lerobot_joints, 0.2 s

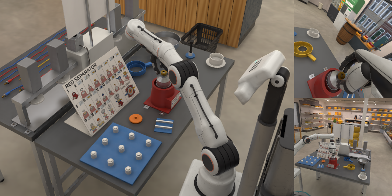R joints 39 46 50 -82 133 70, 473 -500 969, -5 0 -100, -94 -33 4, 37, tips 21 36 177, 33 94 178, 9 95 178, -14 60 84, -31 58 76. Torso joints 424. Base. Camera -19 950 2086, 29 -71 -65, -93 -38 0
{"j1.pos": 38.7, "j2.pos": 46.2, "j3.pos": 50.1, "j4.pos": -82.4, "j5.pos": 132.7, "j6.pos": 70.2, "grip.pos": 27, "thumb_x.pos": 20.9, "thumb_y.pos": 36.3, "thumb_z.pos": 176.7, "index_x.pos": 33.4, "index_y.pos": 94.4, "index_z.pos": 177.9, "middle_x.pos": 8.9, "middle_y.pos": 95.0, "middle_z.pos": 178.2, "ring_x.pos": -13.9, "ring_y.pos": 59.8, "ring_z.pos": 83.7, "little_x.pos": -30.9, "little_y.pos": 57.5, "little_z.pos": 75.9, "t1.pos": 424.4, "forward.pos": 0.0, "left.pos": 0.0, "turn_left.pos": 0.0}

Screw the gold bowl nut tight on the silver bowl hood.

{"j1.pos": 38.6, "j2.pos": 45.7, "j3.pos": 51.0, "j4.pos": -81.8, "j5.pos": 131.4, "j6.pos": 70.4, "grip.pos": 26, "thumb_x.pos": 21.3, "thumb_y.pos": 38.0, "thumb_z.pos": 176.7, "index_x.pos": 33.5, "index_y.pos": 94.5, "index_z.pos": 178.4, "middle_x.pos": 8.9, "middle_y.pos": 94.5, "middle_z.pos": 178.1, "ring_x.pos": -13.9, "ring_y.pos": 58.7, "ring_z.pos": 89.7, "little_x.pos": -30.4, "little_y.pos": 56.3, "little_z.pos": 81.4, "t1.pos": 424.4, "forward.pos": 0.0, "left.pos": 0.3, "turn_left.pos": 0.0}
